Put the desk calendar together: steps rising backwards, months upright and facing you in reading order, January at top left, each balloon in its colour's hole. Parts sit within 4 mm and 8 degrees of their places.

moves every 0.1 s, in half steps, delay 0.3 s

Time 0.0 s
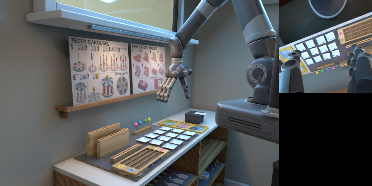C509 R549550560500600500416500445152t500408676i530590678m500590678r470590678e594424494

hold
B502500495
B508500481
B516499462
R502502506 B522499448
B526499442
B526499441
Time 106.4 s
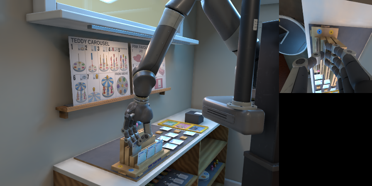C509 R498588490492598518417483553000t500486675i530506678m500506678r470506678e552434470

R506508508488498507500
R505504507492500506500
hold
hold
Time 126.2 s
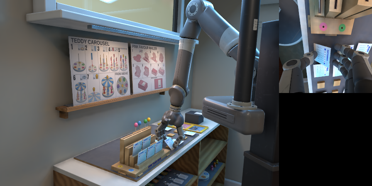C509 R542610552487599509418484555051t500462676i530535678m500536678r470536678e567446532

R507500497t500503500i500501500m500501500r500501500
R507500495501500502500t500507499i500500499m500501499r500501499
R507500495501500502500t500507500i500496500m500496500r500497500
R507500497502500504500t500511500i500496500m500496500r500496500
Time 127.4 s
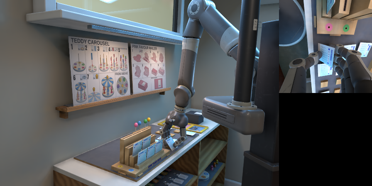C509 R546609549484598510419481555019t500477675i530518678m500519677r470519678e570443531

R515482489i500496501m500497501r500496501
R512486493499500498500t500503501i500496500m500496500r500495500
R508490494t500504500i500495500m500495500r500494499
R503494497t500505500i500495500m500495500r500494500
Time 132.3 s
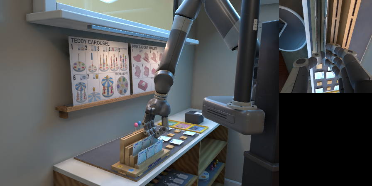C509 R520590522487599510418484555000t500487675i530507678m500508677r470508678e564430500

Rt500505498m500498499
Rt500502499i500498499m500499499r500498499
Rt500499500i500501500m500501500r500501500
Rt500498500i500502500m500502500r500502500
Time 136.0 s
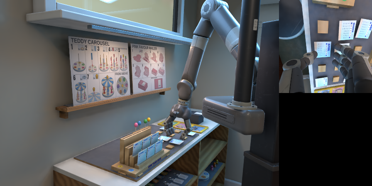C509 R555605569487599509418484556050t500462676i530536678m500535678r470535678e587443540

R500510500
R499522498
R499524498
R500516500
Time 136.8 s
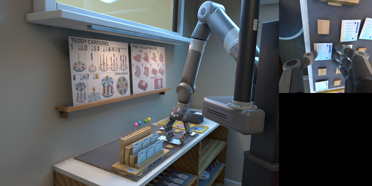C509 R554609569487599509418485555050t500462676i530536678m500535678r470535678e584447542

R500504500
R500502500
hold
hold
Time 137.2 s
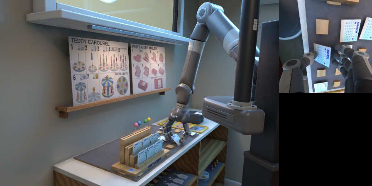C509 R554610569487599509418485556050t500462676i530536678m500535678r470535678e583448543

R502500499501500502500i500497500m500497500r500497500
R504500498i500488500m500489500r500488500
R506500498502500504500m500489500r500488500
R507500495i500488500m500489500r500488500
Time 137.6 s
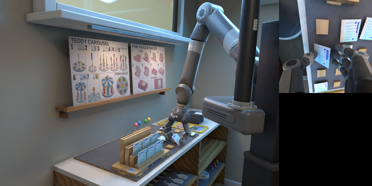C509 R554610569487599509418484555050t500462676i530535678m500535678r470535678e583448543

R507500495503500501500t500503500i500501500m500501500r500501500
R507500495503500501500t500507499i500500499m500501499r500500499
R505500496501500502500t500507500i500495500m500496500r500496500
R507500497502500504500t500511500i500496500m500496500r500495500
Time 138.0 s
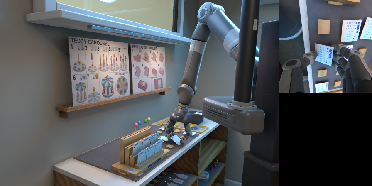C509 R555611568485598510419482555038t500462676i530523678m500524678r470523678e584447543

R507500497t500511501i500496501
R507500495t500511500i500495500m500496500r500496500
R505498496t500505500r500496500
R507492495499500498500t500499500i500495500m500496501r500495500
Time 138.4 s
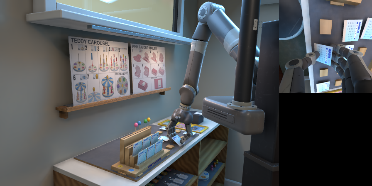C509 R556610567484598511419480555027t500472676i530521678m500522678r470520678e585447543

R510484493498500496500m500496500
R512478493498500496500i500496500m500495500r500496500
R516478491497500497500t500503500i500499500m500499500r500499500
R515480489497500497500t500506498i500498499m500499499r500499499
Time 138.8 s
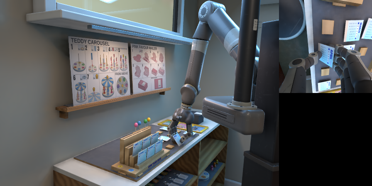C509 R558609566485598511419481555019t500475676i530516678m500517678r470516678e585445541

R513482490t500505500i500494500m500495500r500495500
R511486491499500498500t500504500i500495500m500496500
R508490494t500503501i500495500m500496500
R506494498t500504500i500496500m500495500r500496500
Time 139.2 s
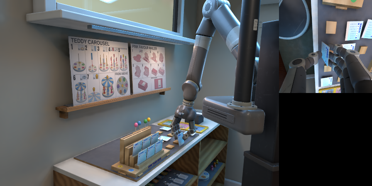C509 R561604564487599509418484555012t500479675i530512678m500514678r470513678e589441538

Rt500505500
R500498500t500505500m500496500
R498494501t500505500m500498500
R498488501t500501500
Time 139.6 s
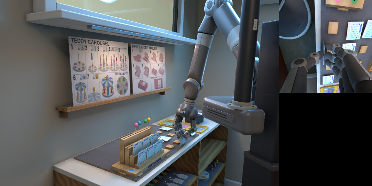C509 R563603563487599509418484556002t500483676i530507678m500509678r470508678e591439537

R500480500t500503499i500497499m500498499r500497499
R502478499t500505497i500495498m500497498r500495498
R502486499t500506497m500496498
R500494500t500507497i500494498m500496499r500495498
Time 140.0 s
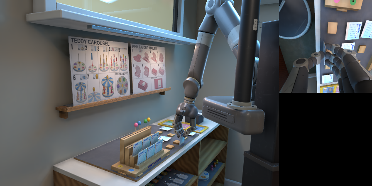C509 R562600563487599509418484555000t500485676i530507679m500507678r470507678e592437535

Ri500495498
hold
R499498498
R491484495
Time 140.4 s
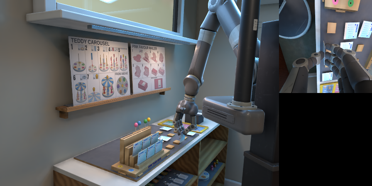C509 R562598563487599509418484555000t500485676i530505678m500506678r470506678e594436534

R480470489
R455460476501500497500
R428454464502500495500
R414452457502500495500
R411452456502500495500
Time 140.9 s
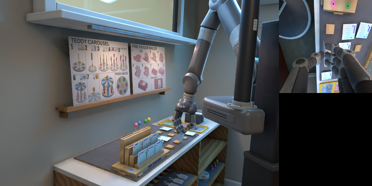C509 R559593561487599509418485556000t500485676i530505678m500506678r470506678e592432528

R414454452502500495500
R412456449502500495500
R416464438
R421474430501500497500
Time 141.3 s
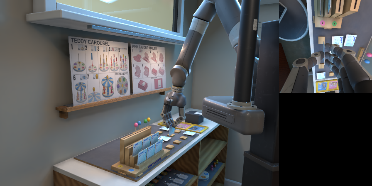C509 R541583552491599511418487555000t500485676i530505678m500506678r470506678e582427513

R428488420
R432496414
R437500410
R439500409
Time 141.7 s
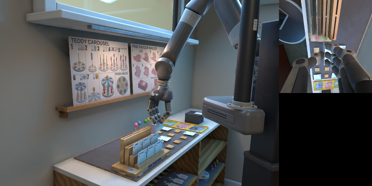C509 R523576538494599512417488555000t500485676i530505678m500506678r470506678e575426503

R439502409
R439502409e466512473
R440500413
R445502419
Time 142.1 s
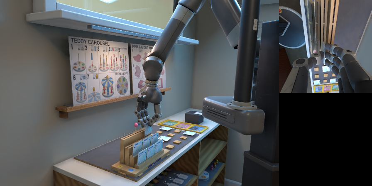C509 R508576517495599512417489555000t500485676i530505678m500506678r470506678e567427494

R458506438
R474510459500500500500
R488506481
R498502494
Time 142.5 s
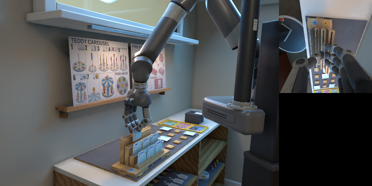C509 R496576499495599512417489555000t500485676i530505678m500506678r470506678e560430489

R500500500
hold
hold
hold
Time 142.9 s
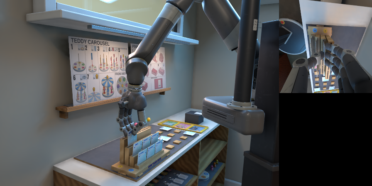C509 R493577495495599513418488555000t500485676i530505678m500506678r470506678e558431487

hold
R500500500502500499500
R499502498506500499500
R500504496506500499500
R500506496504500498500
R499506498
